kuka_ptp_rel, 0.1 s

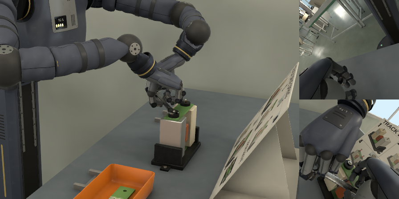R joints 66 43 -75 108 65 -52 22, 522 -57 138, -2 15 -99, 70 71 10, 10, tips 17 29 107, 18 65 108, 6 43 74, -10 41 65, -22 39 59. L joints 76 25 -82 85 113 -79 -88, 466 11 136, 9 -11 -99, 78 62 0, 8, tips 15 -36 124, 23 -57 125, 5 -60 126, -10 -41 66, -22 -39 59. Torso joints 721. Base. Camera 1103 -1195 585, -46 83 -32, 87 50 3

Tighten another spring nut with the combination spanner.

R: PTP_REL {A1 0.02, A2 0.04, A3 0.02, A4 0.01, A5 0.06, A6 -0.01, A7 -0.04}
R: GRIP(8.3)
L: PTP_REL {A1 -0.03, A2 -0.01, A3 -0.02, A4 0.05, A5 -0.03, A6 0.05, A7 0.04}
L: GRIP(0.0)
